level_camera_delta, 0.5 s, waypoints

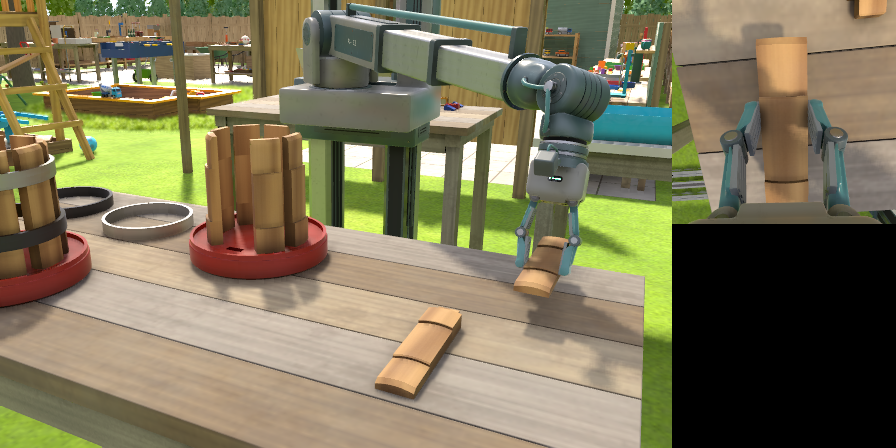R 281 306 758, -17 94 -30, -87 0 49, 43. Base. Camera 372, 0 32 95, 100 0 0

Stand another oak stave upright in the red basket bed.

R479470516487507516491 B500500500
